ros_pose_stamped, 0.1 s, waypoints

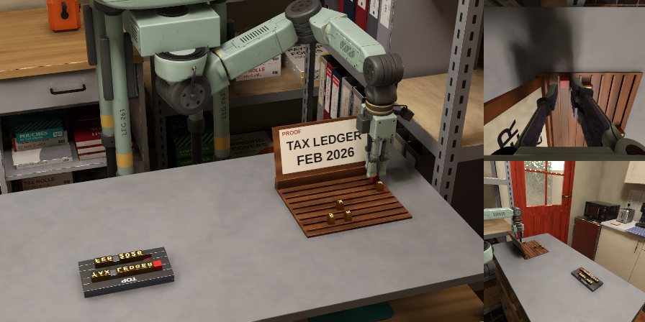R 568 360 50, 0 0 -100, 100 -5 0, 23. Base. Camera 1943 -467 998, -81 29 -51, 34 94 0
pose: {position: {x: 0.5681, y: 0.3595, z: 0.0495}, orientation: {x: -0.725, y: -0.689, z: 0.000, w: 0.002}}
gripper: {position: 0.0231}
base: {forward: 0.0000, left: 0.0000, turn_left: 0.000}

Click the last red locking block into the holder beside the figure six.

pose: {position: {x: 0.5681, y: 0.3595, z: 0.0445}, orientation: {x: -0.724, y: -0.690, z: 0.000, w: 0.001}}
gripper: {position: 0.0239}
base: {forward: 0.0000, left: -0.0002, turn_left: 0.000}
